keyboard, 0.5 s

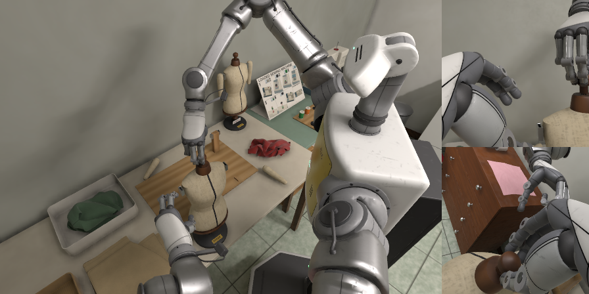R -82 568 565, 1 100 0, -14 0 -99, 21, tips 16 33 135, 26 72 136, 7 69 135, -11 44 71. L -127 605 394, 4 59 81, 65 60 -46, 61, tips 12 -13 134, 25 -89 135, 7 -89 136, -11 -44 71. Base. Camera 1063, -2 69 73, 100 3 0

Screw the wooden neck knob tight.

R> s1 e54 x15
